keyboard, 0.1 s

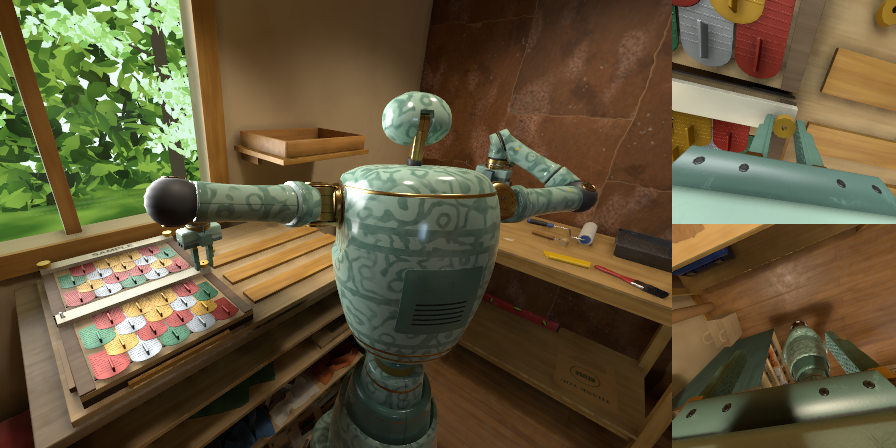R 583 326 1071, -1 100 0, 65 1 -76, 110. L -367 488 776, 1 100 -2, 68 0 73, 28. Base. Camera 567, 2 40 92, 100 -6 0

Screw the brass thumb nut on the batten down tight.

L> e12 x10
